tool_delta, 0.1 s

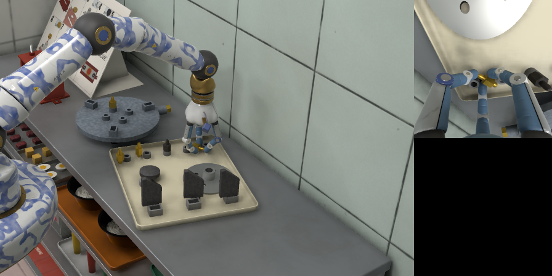R 21 1022 1599, 0 100 1, -93 -1 37, 20, tips 0 -18 145, 16 8 145, -16 8 145. Base. Camera 1040, 2 53 85, 100 -4 0

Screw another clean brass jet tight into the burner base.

R499502499500500497486t500505498i490497496m509496496 B500500500
